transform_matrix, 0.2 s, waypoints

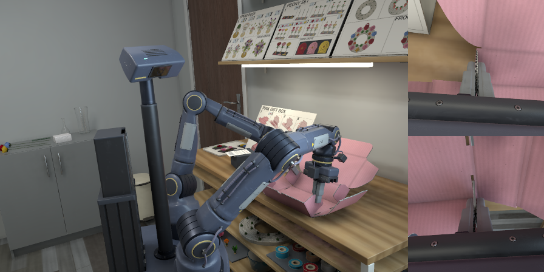R 495 -99 63, -18 -5 -98, 29 -96 -1, 2. L 546 170 65, 59 19 -78, 30 -96 -1, 2. Base. Camera -62 -1096 579, 18 96 -24, 98 -20 -8
right matrix: 0.939 0.290 -0.183 0.495 0.287 -0.957 -0.047 -0.099 -0.189 -0.008 -0.982 0.063; gripper: 0.002
left matrix: 0.748 0.296 0.594 0.546 0.228 -0.955 0.189 0.170 0.623 -0.005 -0.782 0.065; gripper: 0.002
base: 0.000 0.000 0.000

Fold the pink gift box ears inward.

right matrix: 0.944 0.282 -0.172 0.510 0.277 -0.960 -0.050 -0.094 -0.179 -0.001 -0.984 0.042; gripper: 0.004
left matrix: 0.708 0.284 0.646 0.533 0.207 -0.959 0.194 0.164 0.675 -0.003 -0.738 0.059; gripper: 0.004
base: 0.000 0.000 0.001
